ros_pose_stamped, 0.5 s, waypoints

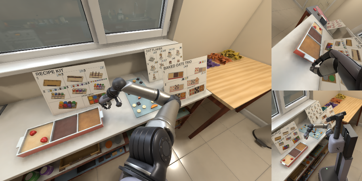R 368 -304 98, 0 0 -100, 90 44 0, 0, tips 13 31 104, 14 43 105, 5 37 62, -8 34 56. Base. Head -67 45. Camera 81 -78 573, 27 -65 -71, -92 -38 0
pose: {position: {x: 0.3676, y: -0.3045, z: 0.0980}, orientation: {x: -0.531, y: -0.847, z: 0.002, w: 0.000}}
gripper: {position: 0.0000}
thumb: {thumb_x: 0.0129, thumb_y: 0.0308, thumb_z: 0.1042}
index: {index_x: 0.0143, index_y: 0.0434, index_z: 0.1049}
middle: {middle_x: 0.0050, middle_y: 0.0365, middle_z: 0.0622}
ring: {ring_x: -0.0082, ring_y: 0.0339, ring_z: 0.0556}
base: {forward: 0.0000, left: 0.0000, turn_left: 0.000}
head: {pan: -1.177, tilt: 0.788}

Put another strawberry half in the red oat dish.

pose: {position: {x: 0.3543, y: -0.3889, z: 0.0897}, orientation: {x: -0.512, y: -0.859, z: 0.000, w: 0.000}}
gripper: {position: 0.0222}
thumb: {thumb_x: 0.0129, thumb_y: 0.0145, thumb_z: 0.1043}
index: {index_x: 0.0123, index_y: 0.0632, index_z: 0.1050}
middle: {middle_x: 0.0050, middle_y: 0.0366, middle_z: 0.0624}
ring: {ring_x: -0.0083, ring_y: 0.0342, ring_z: 0.0559}
base: {forward: 0.0002, left: 0.0001, turn_left: 0.000}
